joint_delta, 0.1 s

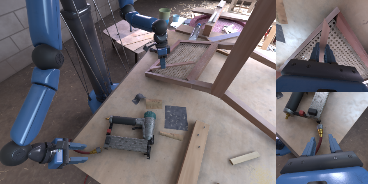R joints 72 26 45 34 -93 55, 324 -569 46, 43 47 -77, 74 -68 0, 44. L joints -28 -2 102 -3 -89 55, 430 45 102, 20 -4 -98, -44 89 -13, 20. Torso joints 720. Camera 629 -611 647, -33 56 -76, 88 47 -3

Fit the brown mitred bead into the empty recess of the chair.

L477491502495500360480
